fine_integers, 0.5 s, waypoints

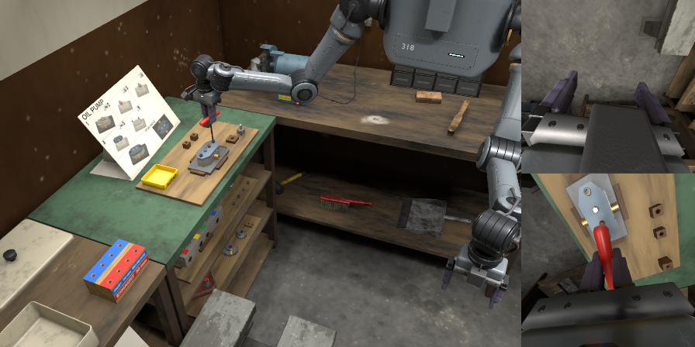R 265 -707 181, 0 0 -100, -9 -100 0, 18. L 579 276 162, 0 0 -100, 0 -100 0, 94. Base. Camera 1337 219 1044, -65 -43 -63, -52 85 -5
26503,-70746,18088,31350,-1426,-52,1753,57896,27621,16214,-31412,2,-2,9400,0,0,0

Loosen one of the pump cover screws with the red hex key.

26537,-70763,18038,26855,16297,37,0,57906,27560,16218,-31415,2,-3,9400,9,1,1
